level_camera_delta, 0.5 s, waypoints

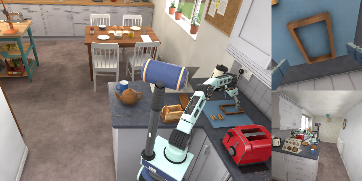R 883 1011 1270, 39 92 7, -20 1 98, 138. Base. Camera 2020, 4 59 80, 100 -7 0

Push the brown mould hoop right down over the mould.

R527567504501500499500 B500500500
